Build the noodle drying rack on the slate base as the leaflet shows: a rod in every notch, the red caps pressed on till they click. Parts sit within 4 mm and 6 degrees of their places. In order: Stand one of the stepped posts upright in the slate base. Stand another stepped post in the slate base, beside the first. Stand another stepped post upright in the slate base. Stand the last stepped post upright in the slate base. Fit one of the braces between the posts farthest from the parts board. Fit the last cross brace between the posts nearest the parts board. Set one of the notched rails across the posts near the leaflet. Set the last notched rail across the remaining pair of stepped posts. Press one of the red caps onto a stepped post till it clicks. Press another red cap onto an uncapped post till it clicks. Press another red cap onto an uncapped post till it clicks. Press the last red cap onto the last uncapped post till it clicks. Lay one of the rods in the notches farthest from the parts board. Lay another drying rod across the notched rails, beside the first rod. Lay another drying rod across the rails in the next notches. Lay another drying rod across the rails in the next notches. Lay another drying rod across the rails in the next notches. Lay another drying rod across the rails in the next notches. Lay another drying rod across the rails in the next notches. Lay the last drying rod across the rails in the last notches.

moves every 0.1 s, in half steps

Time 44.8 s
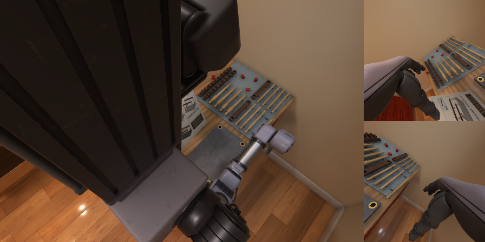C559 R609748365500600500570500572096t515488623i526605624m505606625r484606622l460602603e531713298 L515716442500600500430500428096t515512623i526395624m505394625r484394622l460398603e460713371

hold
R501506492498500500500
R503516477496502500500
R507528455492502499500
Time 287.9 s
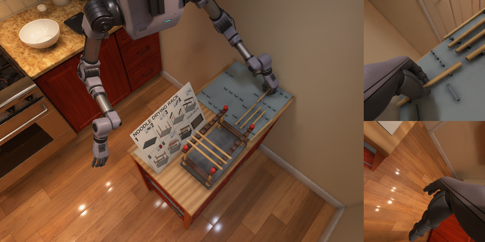C559 R387789370440579513536541416096t515488623i526605624m505606625r484606622l460602603e379725458 L635793476500600501428500569008t515464624i521441626m505441626r489460565l473462559e559715541

Lt502480492i499512495m500513495l500500497
L500492500r500500497
L500474500t502480492i499512496m500512494r500500497l500500498
L498464498i499511496l500500498
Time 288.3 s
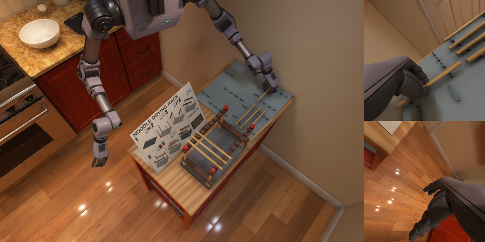C559 R387789370440579513536541416096t515488623i526605624m505606625r484606622l460602603e379725458 L635790476500600501428500569006t515464624i521442625m505442626r489460561l473462556e560714543

L495464494r500500497l500500498
L488466485498506500500t503480492m500511495r500499497l500500498
L479460474496514500500
L465448462496522500500r500499498l500499498
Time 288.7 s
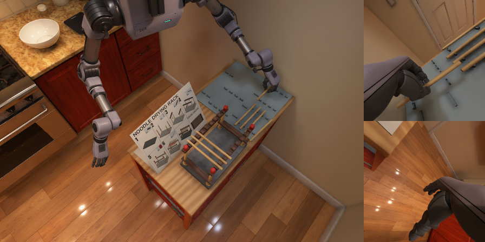C559 R387789371440579513536541416096t515488623i526605624m505606625r484606622l460602603e379725458 L631781472500600499433501574006t515464624i521442625m505443625r488459558l473462554e561710547

L456436451494526501500
L451432445494530501500r500499498l500499498
L449430441494534503500
L447432438494534503500
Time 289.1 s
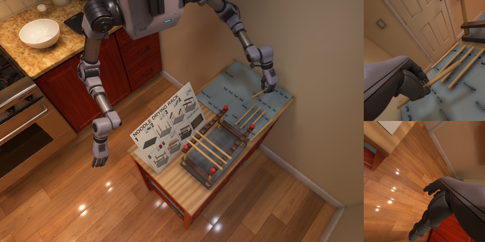C559 R387789371440579513536541416096t515488623i526605624m505606625r484606622l460602603e379725458 L620766459499600495452504588006t515464624i521442625m505443625r488458556l473461552e565705551

L446432436494534503500r500499499l500499499
L444436436493536505500
L444436434493536505500
L444440434494536503500
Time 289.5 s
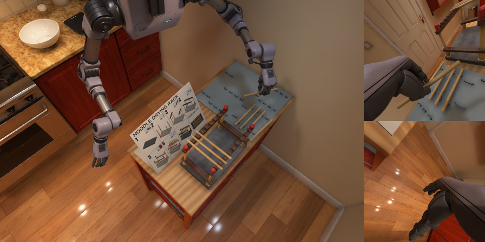C559 R387789371440579513536541416096t515488623i526605624m505606625r484606622l460602603e379725458 L607752445496600491477508597006t515464624i521442625m505443625r488457555l472460551e569704547

L442442432492536503500
L440444430492536503500
L439448428492536503500
L437452427492534503500
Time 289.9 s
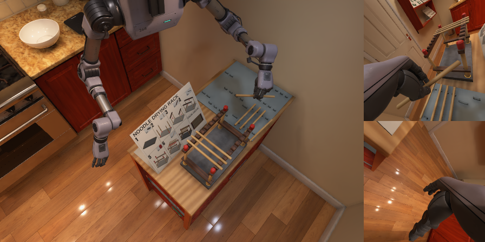C559 R387789371440579513536541416096t515488623i526605624m505606625r484606622l460602603e379725458 L594740430492599487504513599006t515464624i521442625m505443625r488457555l472460551e568711534

L437456425490532503500
L437462427490530503500
L435466425490530501500
L433472421490530499500
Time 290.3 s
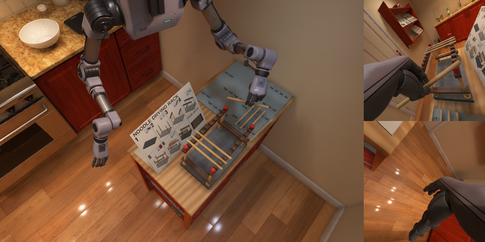C559 R387789371440579513536541416096t515488623i526605624m505606625r484606622l460602603e379725458 L579732413487598482527521594006t515464624i521442625m505443625r488457555l472460551e560720512

L433478421490528499500
L433484423490526499500
L433490421488526499500
L433498421488528499500
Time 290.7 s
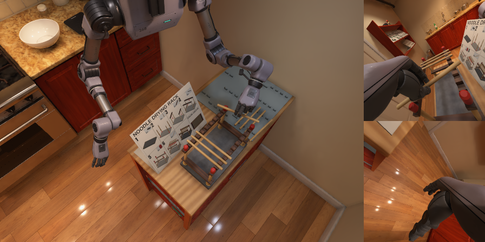C559 R387789370440579513536541416096t515488623i526605624m505606625r484606622l460602603e379725458 L564729395483596477546528584006t515464624i521442625m505443625r488457555l472460551e546723489

L433504421490528499500
L433510421492526499500
L433516423492526499500
L444518436492522499500
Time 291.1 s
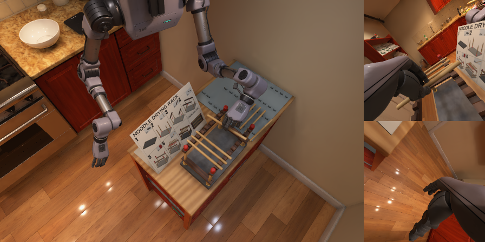C559 R387789370440579513536541416096t515488623i526605624m505606625r484606622l460602603e379725458 L549732378479594475562533571006t515464624i521442625m505443625r488457555l472460551e535719471

L456518449494516499500
L467520461498508498500
L474524471
L482526482
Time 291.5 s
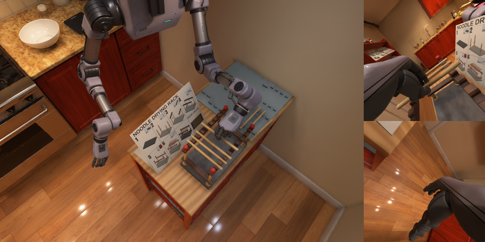C559 R387789370440579513536541416096t515488623i526605624m505606625r484606622l460602603e379725458 L542737370478594475566534567006t515464624i521442625m505443625r488457555l472460551e529716463

L493524493t501479492m500510496l500499500
L500520500
hold
hold
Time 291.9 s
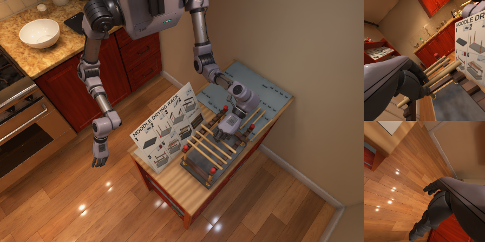C559 R387789370440579513536541416096t515488623i526605624m505606625r484606622l460602603e379725458 L541740370478594474566534567006t515464624i521442625m505442626r488457555l472460551e528716463

hold
L500506500
L500512500498498500500
L500520500
L500526500
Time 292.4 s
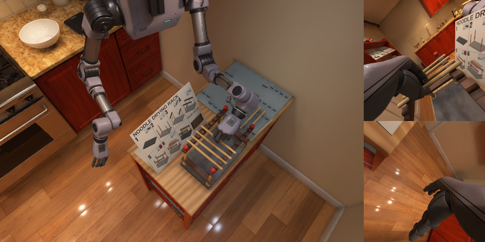C559 R387789371440579513536541416096t515488623i526605624m505606625r484606622l460602603e379725458 L541743370478594474565534567006t515464624i521442625m505442626r488457555l472460551e528717464

L500516500
hold
hold
hold
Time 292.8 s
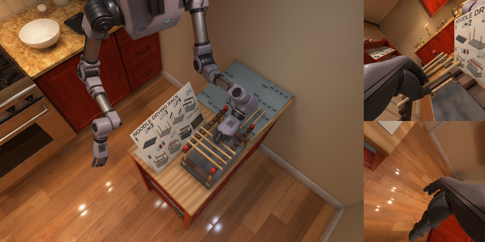C559 R387789370440579513536541416096t515488623i526605624m505606625r484606622l460602603e379725458 L541745370478594473566534567006t515464624i521442625m505442626r488457555l472460551e528717464

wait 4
L500502500
hold
Lt503482493i499510496m500510496
Lt501492497i500505498m500504498
Lt500501500i500499500m500499500
hold
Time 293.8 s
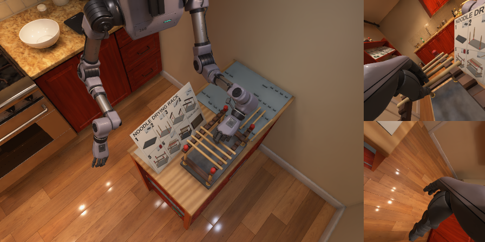C559 R387789370440579513536541416096t515488623i526605624m505606625r484606622l460602603e379725458 L541745370478594473566534567008t515465624i521442625m505442626r488457555l472460551e528717464

Li500499500m500499500
Lt500501500i500499500m500499500
Lt500502500i500498500m500498500
Lt500504500i500496500m500496500
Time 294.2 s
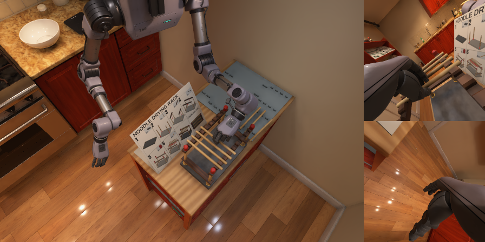C559 R387789370440579513536541416096t515488623i526605624m505606625r484606622l460602603e379725458 L541745370478594473566534567012t515466624i522440625m505440626r488457555l472460551e528717464

hold
Lt500502500i500498500r500502504l500502503
Lm500500499r500503506l500501504
L500492500r500503507l500501504
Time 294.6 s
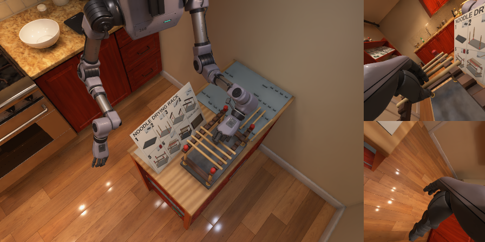C559 R387789370440579513536541416096t515488623i526605624m505606625r484606622l460602603e379725458 L541745370478594473565534567018t515469624i522436625m505437626r489460560l473461554e528717464

L500482500r500501506l500501505
L500478500r500500505
L500478500l500501504
L500486500
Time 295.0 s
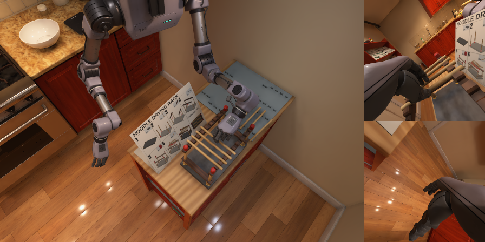C559 R387789370440579513536541416096t515488623i526605624m505606625r484606622l460602603e379725458 L541740370478594473566534567018t515469624i522437625m505437625r489460566l473462559e528717464

L500494500
hold
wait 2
Lt500502501i500497501m500501499
Lt500513503i501485503m500511490
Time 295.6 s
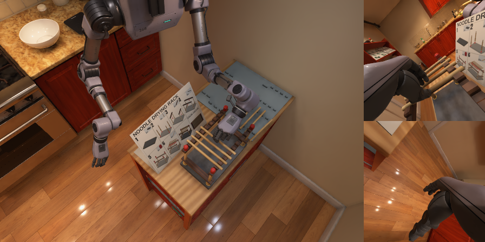C559 R387789370440579513536541416096t515488623i526605624m505606625r484606622l460602603e379725458 L541740370478594473566534567019t514470625i522435626m505438625r489460566l473462560e528716463

Lt500528502i503471502m500520472
Lt501536499i503468499m500516460
Lt501531496i503473496m500507462
hold
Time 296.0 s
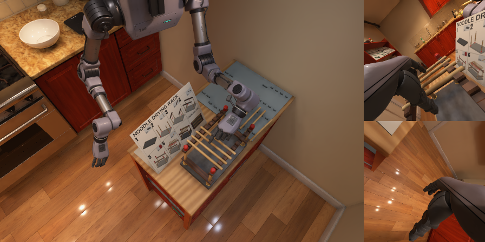C559 R387789370440579513536541416096t515488623i526605624m505606625r484606622l460602603e379725458 L541740370478594473566534567065t515507624i525399626m505456581r489460566l473462560e528716463

Lm500500490
Lm500501496
hold
hold
hold
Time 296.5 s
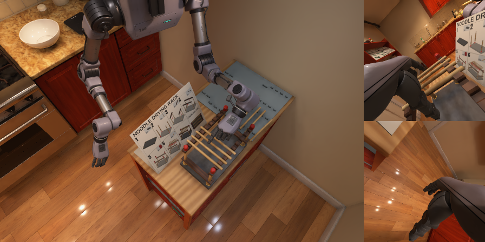C559 R387789370440579513536541416096t515488623i526605624m505606625r484606622l460602603e379725458 L541740370478594473566534567071t515512623i526395625m505457574r489460566l473462560e528716464

hold
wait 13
L504492502502496500500t500493501i500505501
L513482507504488500500t500490501i499509501
L532476516504478500500t500488501i499511501
